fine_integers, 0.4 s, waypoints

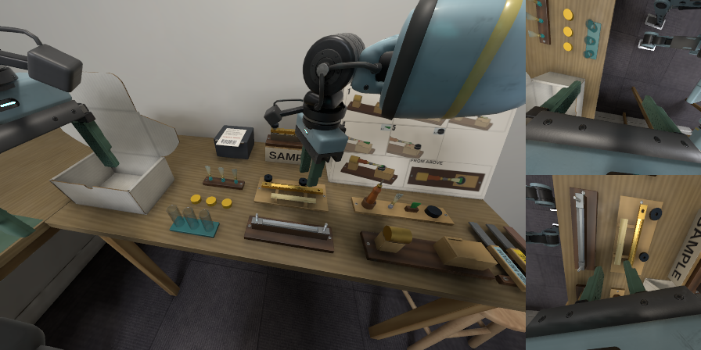R 545 -40 126, 0 0 -100, 94 34 0, 36. L 360 287 219, 0 -1 -100, -100 1 0, 110. Base. Camera 242 13 383, 74 12 -67, 16 -99 0
54505,-3953,12579,-18044,-25705,-46,3618,36017,28743,21877,22035,-22251,59,11000,0,0,0

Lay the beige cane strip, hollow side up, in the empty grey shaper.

56194,-1903,7347,-22250,-22225,-53,3099,36017,28736,21896,22033,-22249,68,11000,-12,-8,0
